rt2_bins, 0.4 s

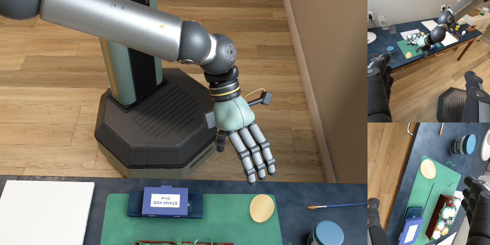R 594 -262 771, 56 -20 -80, 77 -24 60, 126, tips 0 -94 133, 23 69 147, 0 69 147, -23 69 147. L 470 68 1056, 11 -87 -49, -99 -15 4, 126, tips 0 76 145, 23 -74 147, 0 -74 147, -23 -74 147. Camera 781 -625 1418, -43 43 -79, 71 70 0

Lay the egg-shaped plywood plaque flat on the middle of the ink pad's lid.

0 133 154 122 128 114 102 0 128 128 128 128 128 128 128 128 128 128 128 128 128 128 128 128 128 128 0 128 128 128 128 128 128 128 128 128 128 128 128
